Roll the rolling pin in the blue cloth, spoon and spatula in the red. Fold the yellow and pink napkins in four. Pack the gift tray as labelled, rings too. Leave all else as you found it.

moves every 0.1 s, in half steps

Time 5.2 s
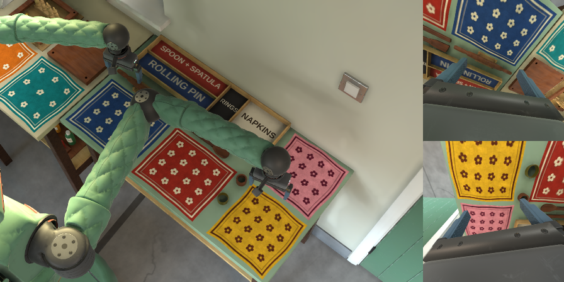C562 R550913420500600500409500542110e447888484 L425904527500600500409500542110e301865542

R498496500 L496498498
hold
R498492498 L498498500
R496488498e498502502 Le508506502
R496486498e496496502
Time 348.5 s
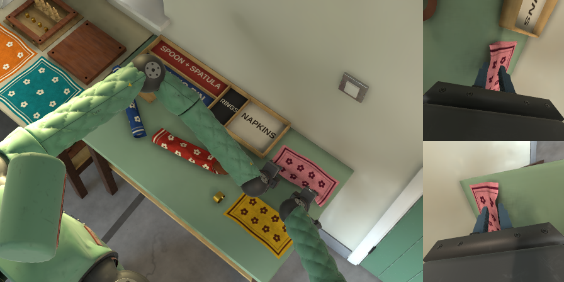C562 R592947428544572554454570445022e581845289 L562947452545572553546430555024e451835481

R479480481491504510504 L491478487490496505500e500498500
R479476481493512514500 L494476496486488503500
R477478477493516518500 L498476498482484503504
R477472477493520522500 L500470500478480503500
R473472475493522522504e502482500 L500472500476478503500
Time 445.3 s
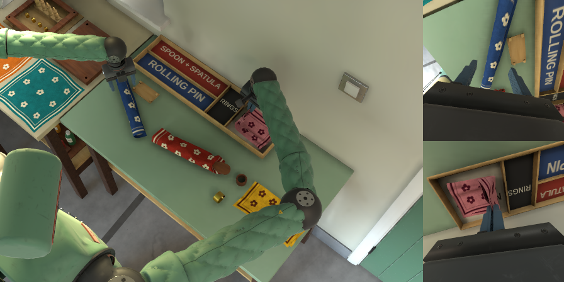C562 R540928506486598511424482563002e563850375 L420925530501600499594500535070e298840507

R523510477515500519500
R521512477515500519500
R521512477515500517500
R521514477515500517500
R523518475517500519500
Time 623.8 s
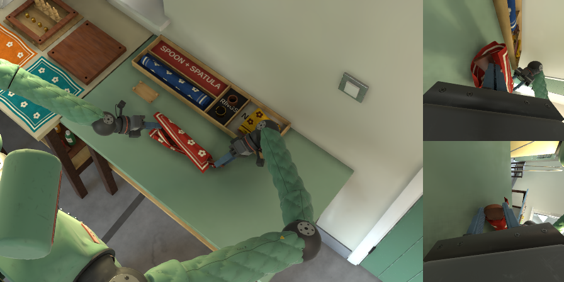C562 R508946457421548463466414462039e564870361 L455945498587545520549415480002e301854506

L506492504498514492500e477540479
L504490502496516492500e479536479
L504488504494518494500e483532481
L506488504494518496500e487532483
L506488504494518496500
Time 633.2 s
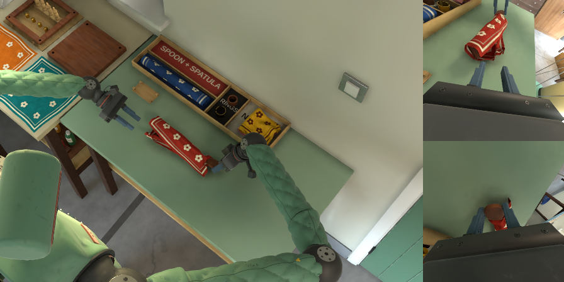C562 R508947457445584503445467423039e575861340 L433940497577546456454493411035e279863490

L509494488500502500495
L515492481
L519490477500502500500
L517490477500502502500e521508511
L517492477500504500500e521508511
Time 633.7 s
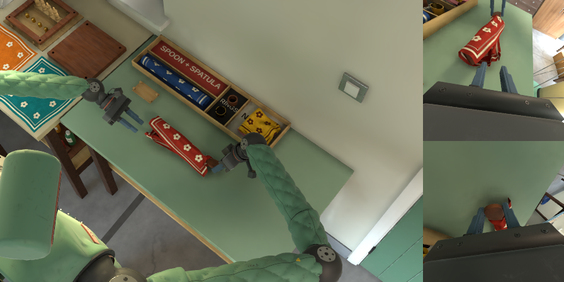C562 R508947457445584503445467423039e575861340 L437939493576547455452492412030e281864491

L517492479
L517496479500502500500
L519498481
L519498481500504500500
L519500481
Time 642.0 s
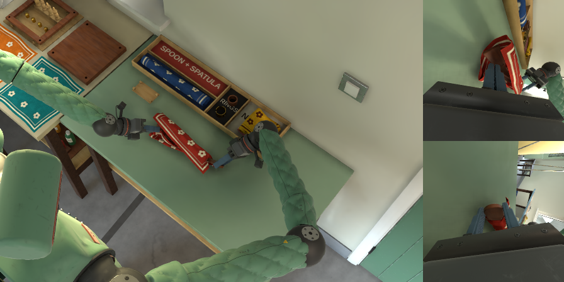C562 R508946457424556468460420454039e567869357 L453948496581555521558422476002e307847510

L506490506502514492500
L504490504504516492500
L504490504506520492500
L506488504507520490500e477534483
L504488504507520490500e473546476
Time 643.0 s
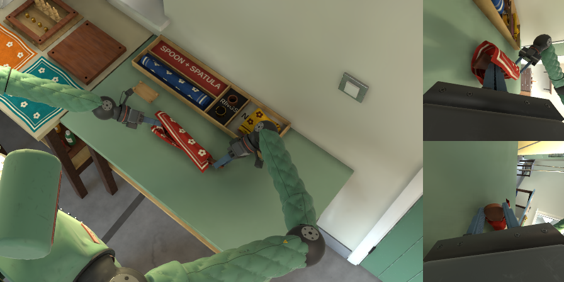C562 R508946457423556468461420454039e566868357 L455944500590542493532421448002e293864498

L504488502511528491500e496564472
L504488502508522492500e501548480
L502492502504510496500e507530490
L502494498502502498500e510516499
Le510508503
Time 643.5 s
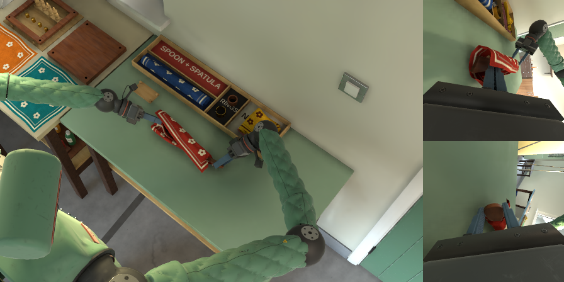C562 R508946457423556468461420454039e566868357 L456942501590539481520423439002e291872494

hold
hold
hold
hold
hold
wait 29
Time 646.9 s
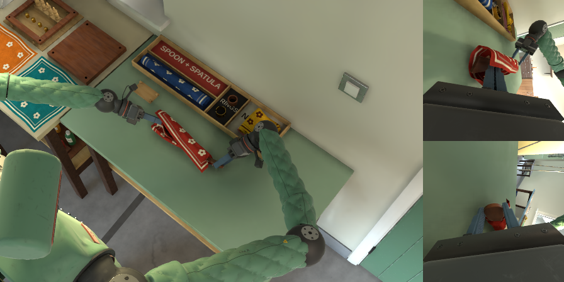C562 R508946457424556468461420454039e566868357 L456942501590538481520423439002e291872494

hold
hold
hold
hold
hold
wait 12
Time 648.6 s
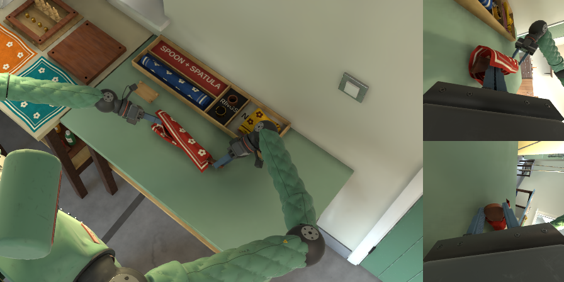C562 R508946457424556468461420454039e566868357 L456942501590538481520423439002e291872494

hold
hold
hold
hold
hold
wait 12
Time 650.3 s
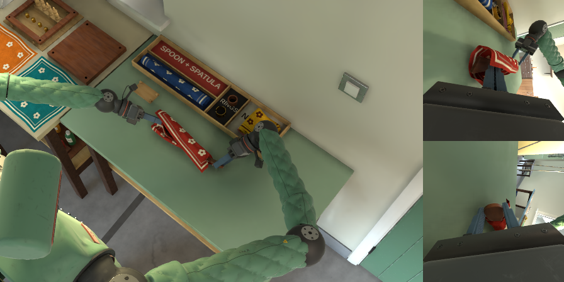C562 R508946457424556468461420454039e566868357 L456942501590538481520423439002e291872494

hold
hold
hold
hold
hold
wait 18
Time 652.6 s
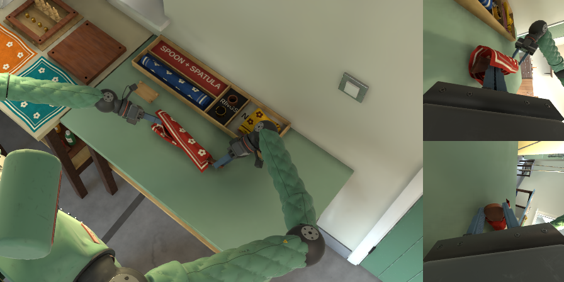C562 R508946457424556468461420454039e566868357 L456942501590538481520423439002e291872494

hold
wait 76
L498502496492492504500
L496508494483486509500
L498508492481482511500
L498510492481482511500
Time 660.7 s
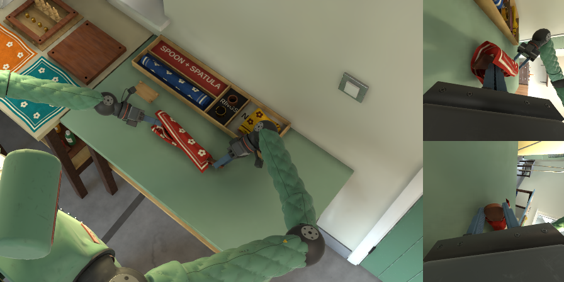C562 R508946457424556468461420454039e566868357 L456945500590542486531418451002e292868497

L498510494481482511500
L496508496481482511500
L498504498486488507500
L502500500490494503500
L506498500490496501500
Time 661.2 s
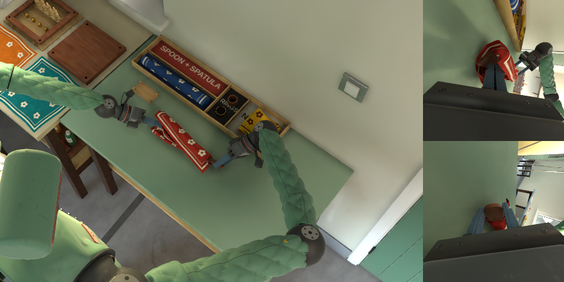C562 R508946457424556468461420454039e566868357 L455947500588546490541415467002e296860502

L506496502492498500500
L506494502492500500500
L506494502492500500500
L508492504494502498500
L506490506496504496500
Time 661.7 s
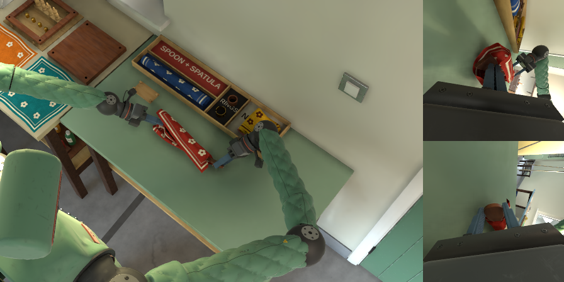C562 R508946457424556468461420454039e566868357 L457946502589544486539412473002e296862501

L506488506496506496500
L506488506496508494500
L506488506496508494500
L506488506494508494500
L504490502
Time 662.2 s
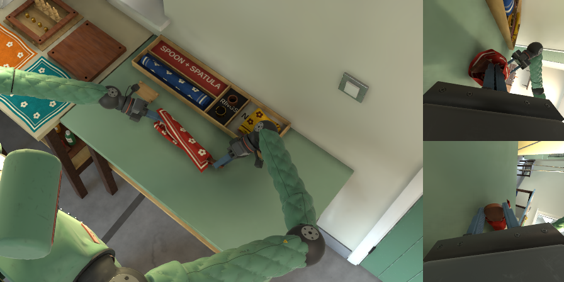C562 R508946457424556468461420454039e566868357 L458943504590539478533409474002e295868498

hold
hold
L500496498
R500498498502500500500
R500498498510500495500 L500496498500502500500e514502507
R500498496519498489500e506488492 L500496498500504500500
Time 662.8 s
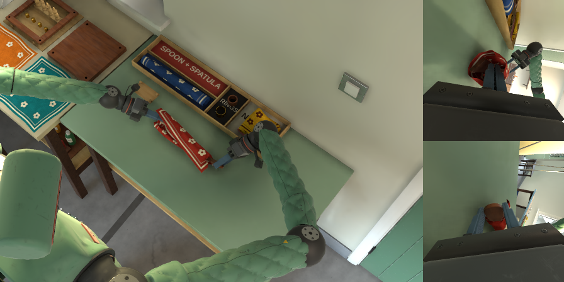C562 R508946457425558470459422452039e567868356 L458943504590539478533409474002e296868498

R500496496523498487500 L498498498500504500500
R500496498523498485500 L498498498500504500500
R500496498525500485500 L500498498500504500500
R500496498525500487500 L500496500500504500500
R502496498523498487500e509490484 L500498500500504500500
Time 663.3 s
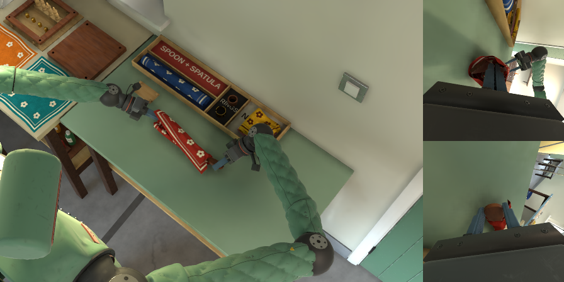C562 R508946457434573484450441437039e571864349 L458943504589538474532409473002e296868499

R500496498523498485500 L498498500502504500500
R500496498523498485500 L498498498502504500500
R500496496525498487500 L498496498500504500500
R500496498525498485500 L500496498500504500500
R500496496523498485500e507490486 L500496498500504500500
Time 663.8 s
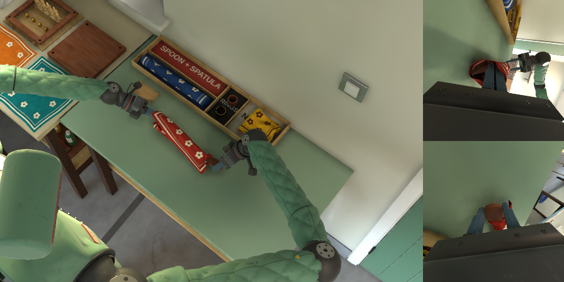C562 R508946457445584500444463426039e574860342 L458944504587539471531409471002e297869499

R500496498523498485500 L500498498500504500500
R500496498523498487500 L500498500500504500500
R500498496523498485500 L498498500500504500500
R500498496523498485500
R500498498525498485500 L498498498500502500500
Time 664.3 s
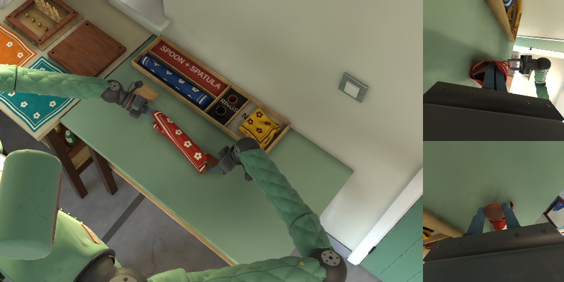C562 R508946457457589517442488420039e577857336 L458944505586538468529409471002e297869499

R500498496525500485500e503498484
R500498496523500485500 L500498498502504500500
R500498496523498483500 L498498498
R500500496523498483500 L498498496500502500500
R500498496525498485500 L498498496500502500500
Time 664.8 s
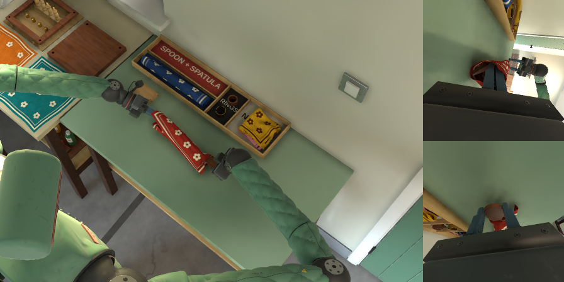C562 R508946457471588537442515420039e578857330 L458944504586538466528409470002e298869499

R500498496525498485500 L498498498500504502500
R500498496523500483500
R500498496523500483500 L498498498500502500500
R500498496523498485500 L498500498500502500500
R498498496515498491500 L498500498
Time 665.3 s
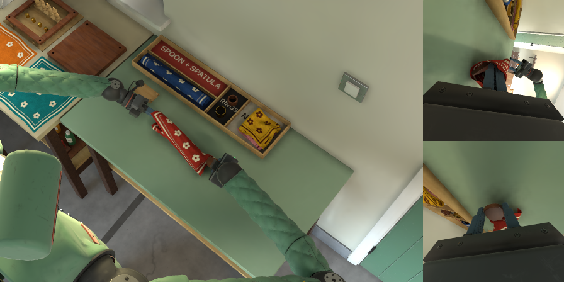C562 R508946457482581556447540425039e577863322 L457944504585538463527409469002e298869499

hold
hold
hold
hold
hold
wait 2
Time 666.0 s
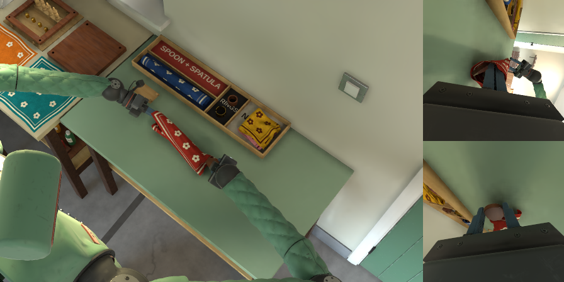C562 R508946457483580557448542426039e577864321 L457944504585538463527409469002e298869499

R500496494504500496500 L496498496506504498500
R498496494508500492500 L494498494510508495500
R496496492510500493500e496514494 L494498492512510493500
R496496492510500493500e496514494 L495500490512510495500
R496496494510500493500e494518492 L495498490512510495500
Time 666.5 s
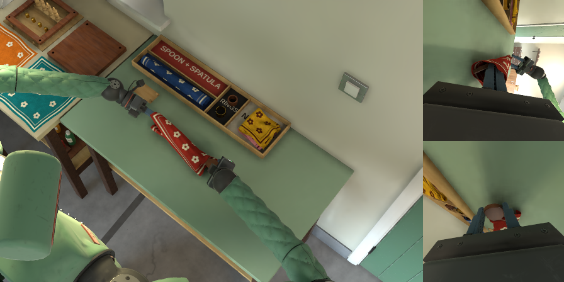C562 R508946456488577562450549429039e576867318 L456943503584537461520411459001e298871499

R494494494510500493500 L492502492512510495500
R496496494512500493500 L492502492512510493500
R496496494510500493500 L492500492512510495500
R496496494510500493500 L494500492514510495500
R496498494510500495500 L493508490514512495500
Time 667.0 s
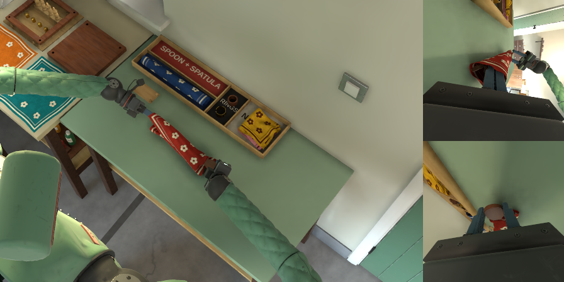C562 R506946455494572569453559434039e574872314 L455942502583536458510416447002e297872497

R496498494510500495500 L493510490514512493500
R496498494508500494500 L493510490516512495500
R496500494508500494500 L493510490518512495500
R498500492510500495500 L493510490516512495500
R498500492510500495500 L493510490516512495500
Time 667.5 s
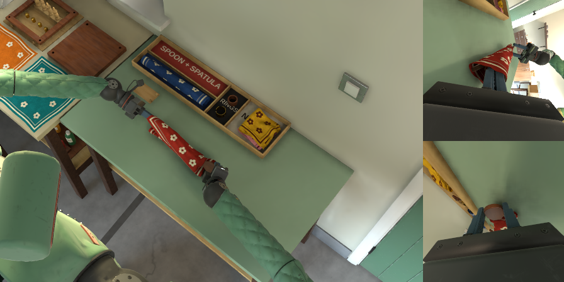C562 R505946454497566575457567440039e572878310 L453943500581535454496424435002e296874496

R496498494510500495500 L495510490518512493500
R496498494510502495500 L495510490518512493500
R496500492508502494500 L494510492516510495500
R498498494506500496500 L498498494510506495500
L498494496
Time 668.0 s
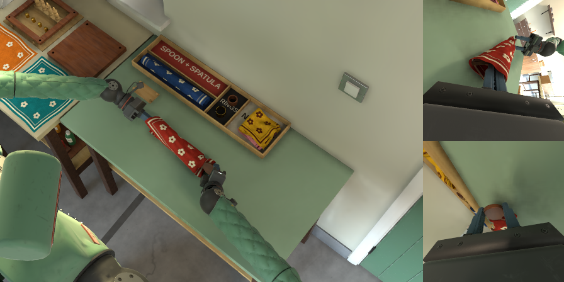C562 R505947453501560580459573445039e570883306 L452945498579537451485434426002e295875495

hold
hold
hold
hold
hold
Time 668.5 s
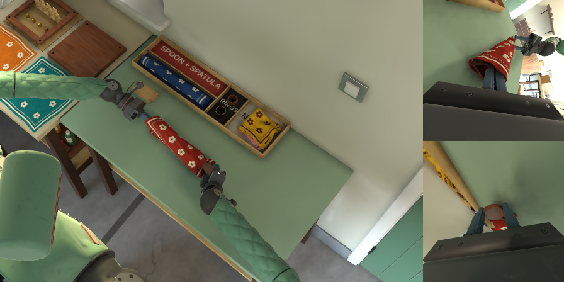C562 R505947453501560580459573445039e570883306 L452945498579537451485434426002e295875495

L498500498498498506500
L500502498493494510500
L500502498493494512500
L500502496493494514500e513488513
L500502498493492514500
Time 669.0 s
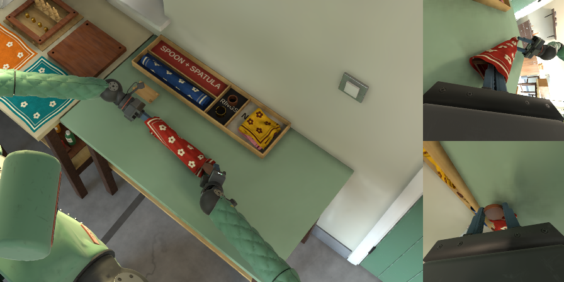C562 R505947453501560580459573445039e570883306 L452946498578541453494429429002e296873497

L500502498491492512500
L500504496491492512500
L502502496493492512500
L500502496493492514500
L500502498493492512500
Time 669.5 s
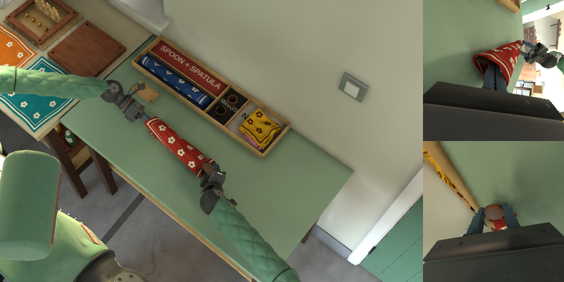C562 R505947453501560580459573445039e570883306 L452947498577546455508424435002e297870499

L500502498493492512500
L500502498493492512500
L500500498496494508500
hold
hold
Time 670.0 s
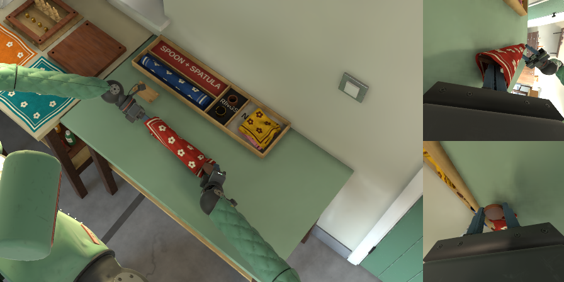C562 R505947453501560580459573445039e570883306 L452948498576549457517422440002e298867500

L500498498510508493500
L500498498519516485500
L500498498521516483500
L498498498521516483500e506516496
L498498496523516483500
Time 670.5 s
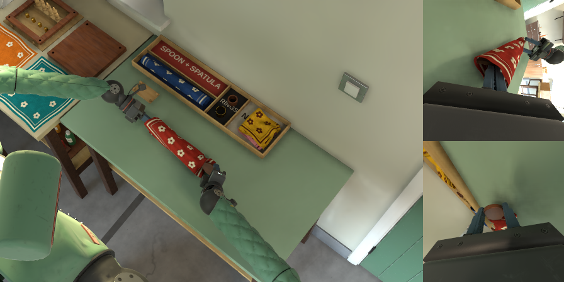C562 R505947453501560580459573445039e570883306 L452949498576547455500431428002e297870498

L500498498523514483500
L500498498523516483500
L498498498521516481500
L498498498521516481500
L498500498523514483500
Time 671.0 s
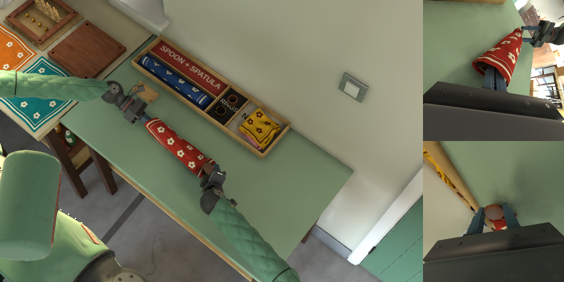C562 R505947453501560580459573445039e570883306 L452949498577543453478449417002e297875496

L498498498523514483500
L498498500523514481500
L500498500523514481500
L500498498521514483511
L496498496515510489500
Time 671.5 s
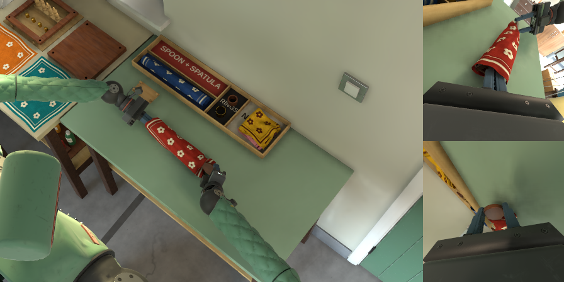C562 R505947453501560580459573445039e570883306 L452949498578540452460473413002e296880493

L494498496508504494500
L496496496506502496500
L496496496504502496500
L496496498504502498500
L494496502504502498500
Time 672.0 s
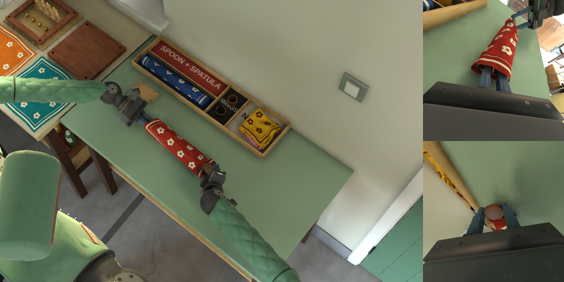C562 R505947453501560580459573445039e570883306 L451949497578540452456480412013e295880492

L492496504504502496500
L490498507504502498500
L487496509504502498500
L487496509504502498500
L488496507504502498500
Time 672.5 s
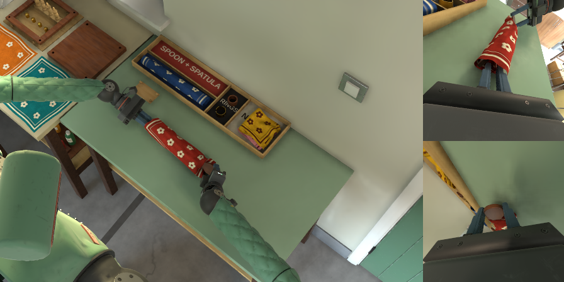C562 R505947453501560580459573445039e570883306 L448949500578540452454484413013e293879492

L490496507504502498500e504498504
L490496507504502498500e504500502
L489496509504502498500e504502500
L487496509504502496500e502502500
L488498507
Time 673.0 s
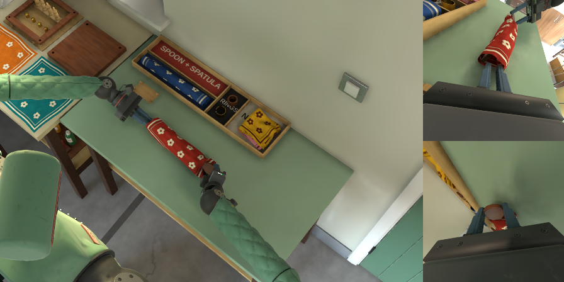C562 R505947453501560580459573445039e570883306 L445949503578540452452488413013e291878492

L488498507502502498500
L488496507504502498500
L490496507504502498500
L490496507504502498500
hold
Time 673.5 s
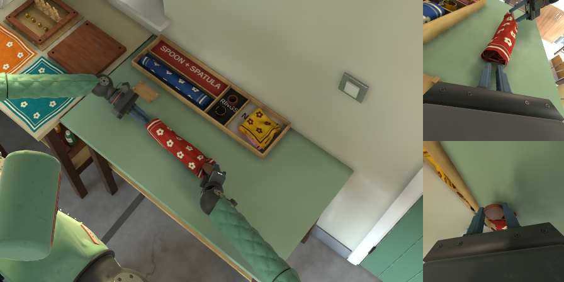C562 R505947453501560580459573445039e570883306 L441949506578540452451492413013e290877491

hold
L500496498
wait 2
R498496496504500494500
R496494494509500490500
R496494494511500489500e492516496
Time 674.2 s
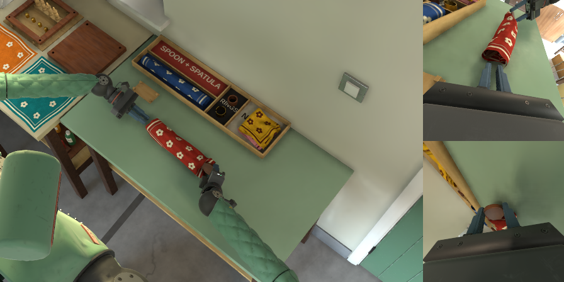C562 R504946452503558582462576447039e569885304 L441949506578540452450492414013e289877491

R498494494511500487500
R498494496511500487500
R496494494511500489500
R496496494511500489500
R496496494509500490500
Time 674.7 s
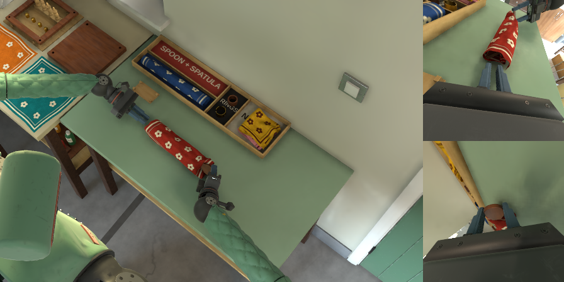C562 R504945451509549587471585455039e566890301 L441949506578540452450492414013e289877491

R496496492508500492500
R496498492506500494500
R496498492506500494500
R496496494506502494500
R496498494
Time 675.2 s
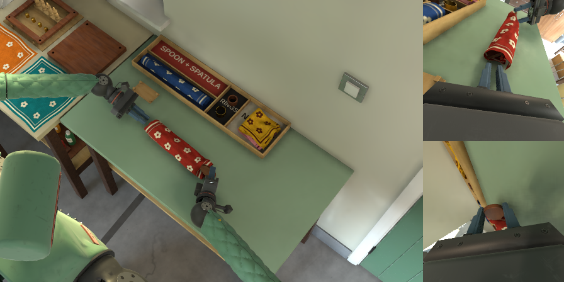C562 R503945450512543590476589461039e564893298 L441949506578540452450492414013e289877491

hold
hold
hold
hold
L508496504504496502500
L517498511506494504500
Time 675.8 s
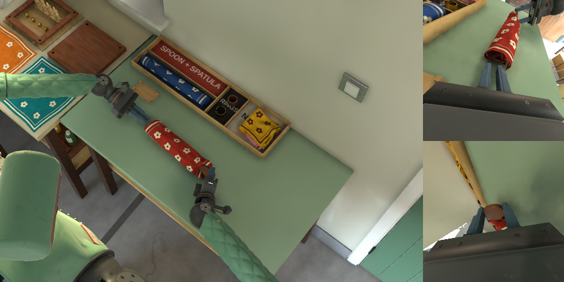C562 R502945450513542590476589461039e564894298 L442949506578541453451492413013e290877491

L521498513508494506500
L519498513508494506500
L519496513508492506500
L519498513508492508500
L521496515508492508500
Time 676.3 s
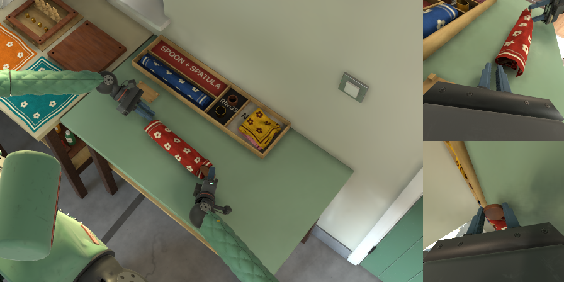C562 R502945450513542590476589461039e564894298 L447949511578549461458495410013e293875494

L521498511508494506500
L522498505506496506500
L520498497506498504500
L521500491
L521502485504500502500
